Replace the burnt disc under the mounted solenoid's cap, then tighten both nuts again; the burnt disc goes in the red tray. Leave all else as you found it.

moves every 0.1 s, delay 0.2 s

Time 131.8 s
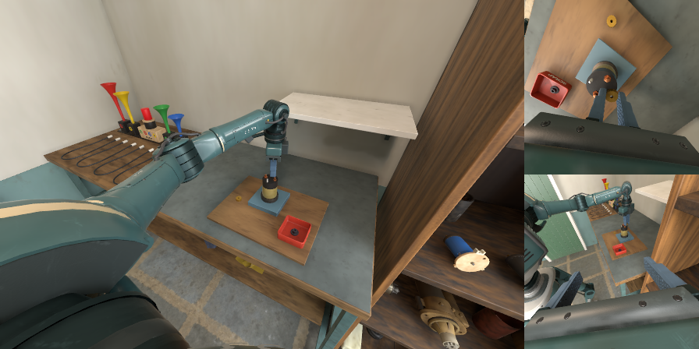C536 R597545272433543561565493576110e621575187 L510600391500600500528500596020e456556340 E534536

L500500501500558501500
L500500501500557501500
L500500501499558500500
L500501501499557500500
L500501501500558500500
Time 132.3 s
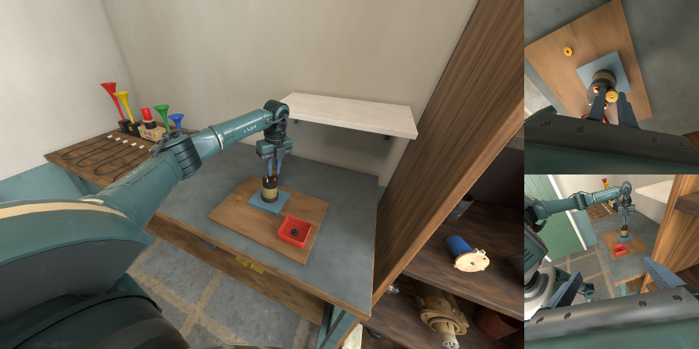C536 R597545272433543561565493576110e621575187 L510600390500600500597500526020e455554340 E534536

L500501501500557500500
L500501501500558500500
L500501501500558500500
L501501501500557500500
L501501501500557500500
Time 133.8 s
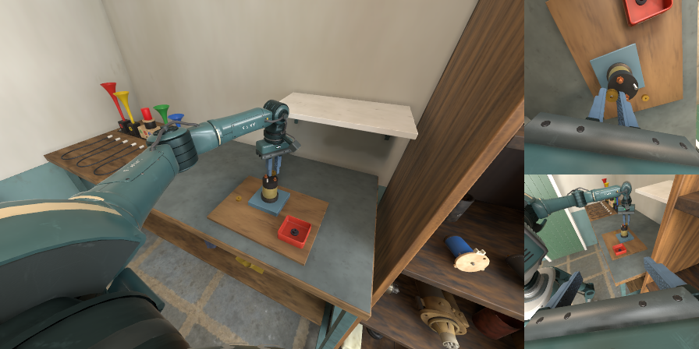C536 R597545272433543561565493576110e621575187 L510600391501600500405501469020e454550340 E534536

L500501500499557501500
L500501500500553500500
L500501500500534500500
L500501500500514500500
hold
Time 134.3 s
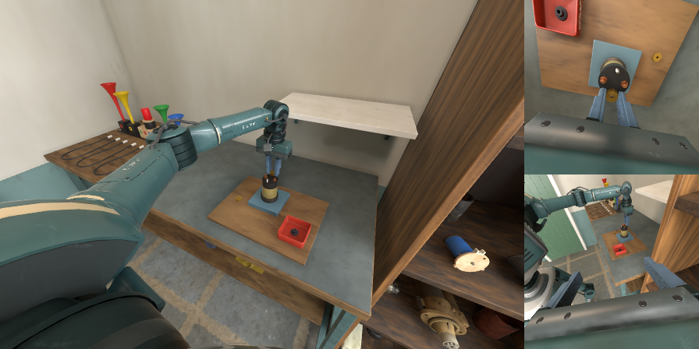C536 R597545272433543561565493576110e621575187 L510600391501600500416500554020e454549341 E534536

hold
L500501500500499500510
L500501500500499501507
hold
L500500500500500500500
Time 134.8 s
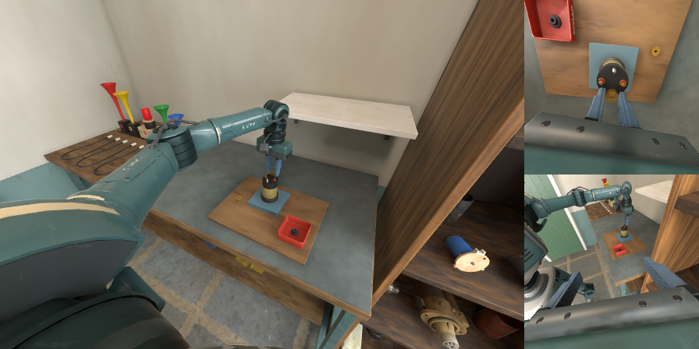C536 R597545272433543561565493576110e621575187 L510601391500600500418500558027e454549340 E534536

L500499500500496499500
L500499500500477500500
L500498500500457500500
L500498500501446500500
L500498500501444500500
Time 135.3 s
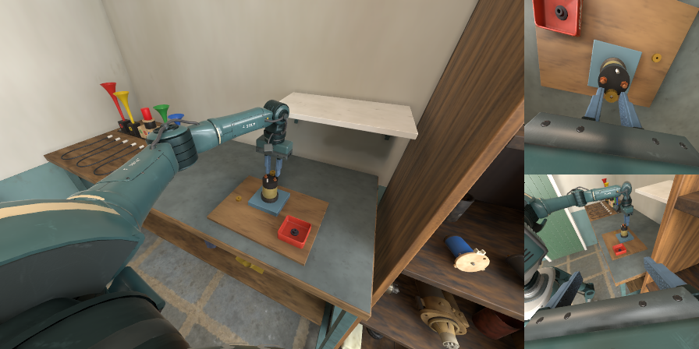C536 R597545272433543561565493576110e621575187 L510600391500600500408500539027e454549340 E534536

L500498500500442500500
L501498498500442499500
L500498498500442500500
L500499500500444500500
L500500501500444500500
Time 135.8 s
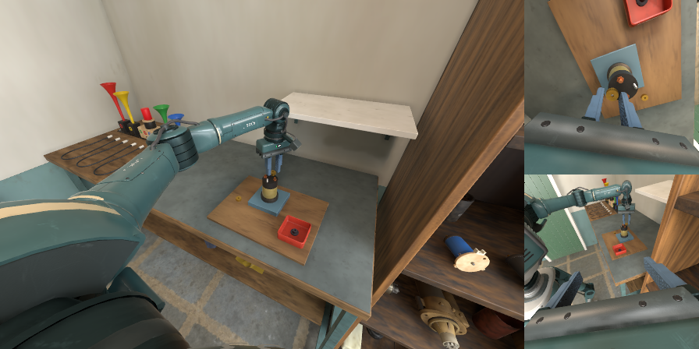C536 R597545272433543561565493576110e621575187 L510599391500600500419500442027e454549341 E534536

L500500500501443500500
L500500499501443500500
L500500500501443500500
L500500500501443500500
L500500500500443499500
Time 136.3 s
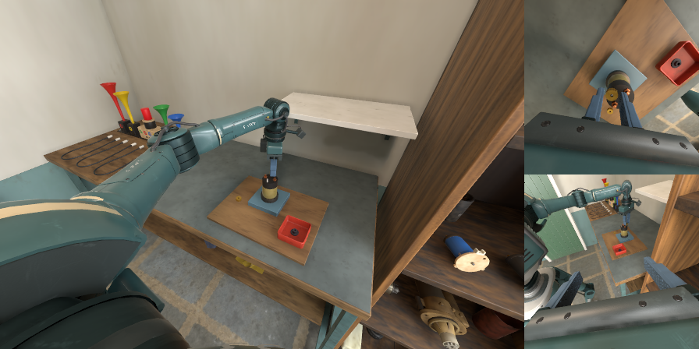C536 R597545272433543561565493576110e621575187 L510599391500600500507500400027e454550340 E534536

L500500500500443499500
L500500500501443500500
L500500500501443501500
L500500500500443500500
L500500500500443499500
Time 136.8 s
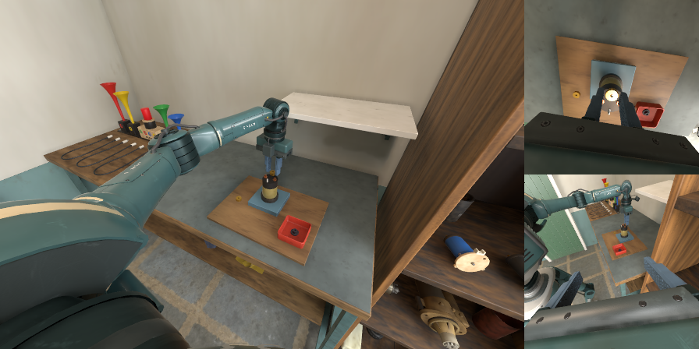C536 R597545272433543561565493576110e621575187 L510599391500600500593500464027e455552340 E534536

L500500500501443500500
L500500500501444500500
L501500500500444500500
L500500500500443500500
L500501500500447500500
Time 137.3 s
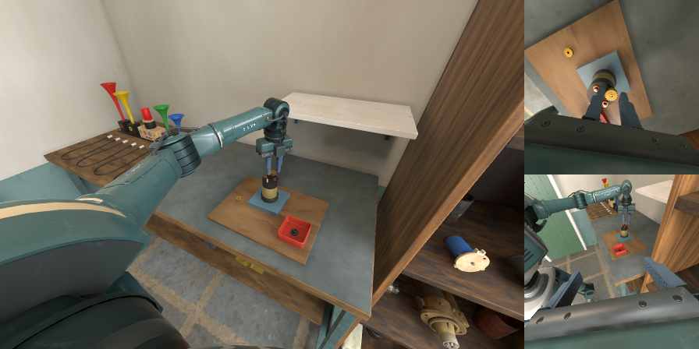C536 R597545272433543561565493576110e621575187 L510599391500600500579500561027e455553340 E534536

L500503500500466500500
L500505500500487500500
L500504500
hold
L500500500500500500500
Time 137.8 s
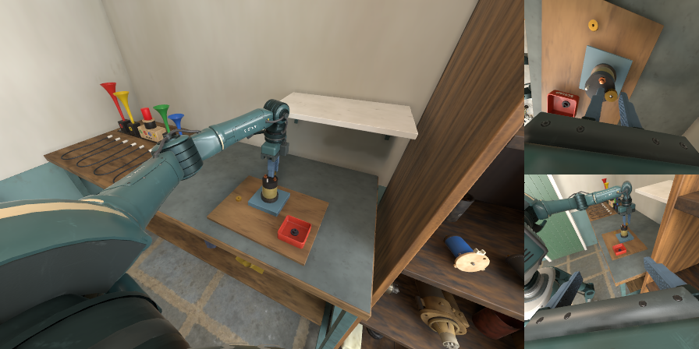C536 R597545272433543561565493576110e621575187 L510601391500600500540500592027e455555340 E534536

hold
L500500500500500500473
hold
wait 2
L500500501500504500500
L500500501500523500500
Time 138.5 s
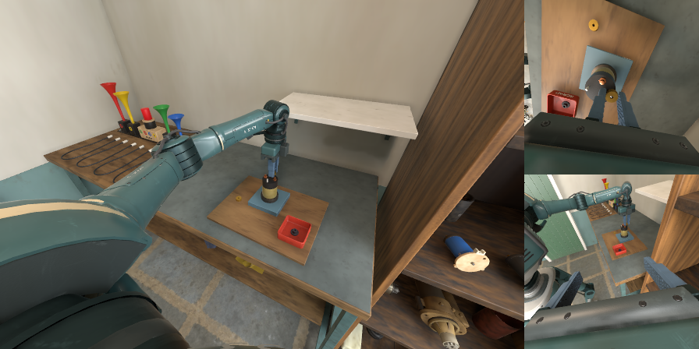C536 R597545272433543561565493576110e621575187 L510601391500600500540500592021e455555340 E534536

L500500501500543500500
L500500501500554500500
L500500501500557500500
L500500501499557500500
L500500501499558500500
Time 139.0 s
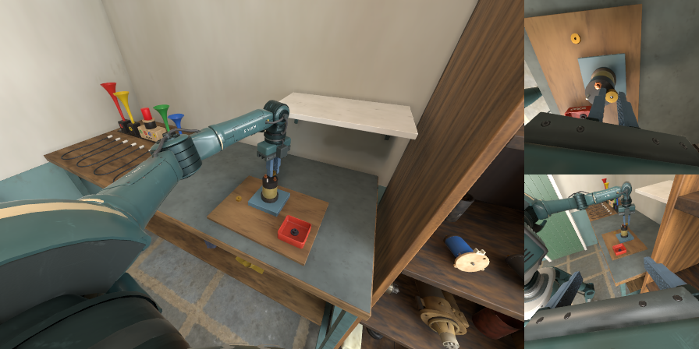C536 R597545272433543561565493576110e621575187 L510601391500600500585500552021e455554340 E534536

L500500501500557500500
L500500501500558500500
L500500501500557500500
L500500501500557500500
L500501501500557500500
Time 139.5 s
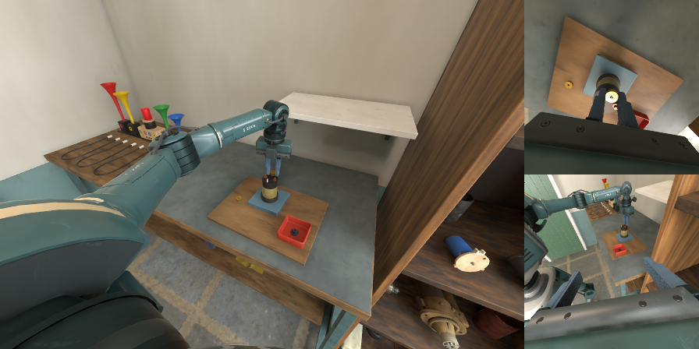C536 R597545272433543561565493576110e621575187 L510601391500600500589500454021e454552340 E534536

L500501501500557500500
L500501501500557500500
L500501501500557501500
L500501500499557501500
L500501500499557500500
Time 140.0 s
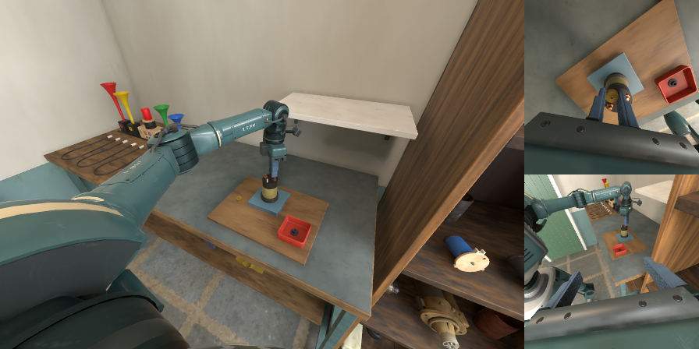C536 R597545272433543561565493576110e621575187 L510601391501600500506500400021e454551340 E534536

L500501500499557500500
L500501500499557500500
L500501500499557501500
L500501500499556501500
L500501500499557501500
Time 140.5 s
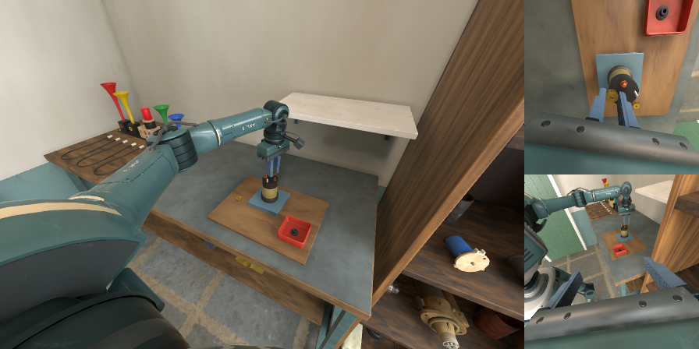C536 R597545272433543561565493576110e621575187 L510601391501600500424501435021e454550340 E534536

L500501500499557500500
L500501500499556501500
L500501500500553501500
L500501500500535500500
hold
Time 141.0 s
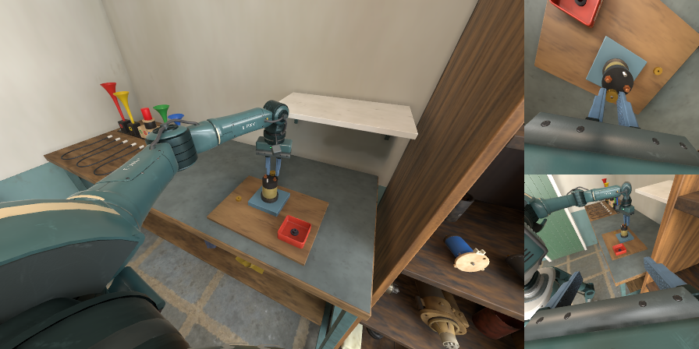C536 R597545272433543561565493576110e621575187 L510601391500600500405500530021e454549341 E534536

hold
hold
L500501500500500500510
L500501500500500500506
hold
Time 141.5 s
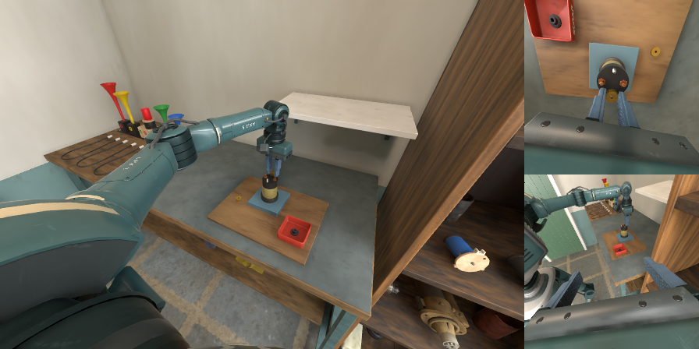C536 R597545272433543561565493576110e621575187 L510601391500600500418500558024e454549340 E534536

hold
L500498500
L500495500
L500494500500488500500
L500496500500466500500
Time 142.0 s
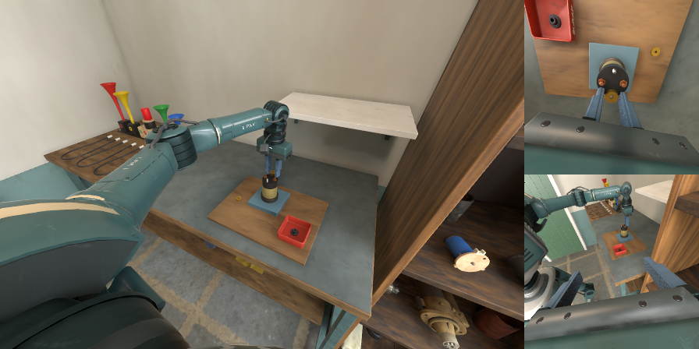C536 R597545272433543561565493576110e621575187 L510600391500600500418500558027e454548340 E534536

L500499501500449500500
L500501500500444500500
L500501500500443500500
L500500500501444500500
L500500500501443500500
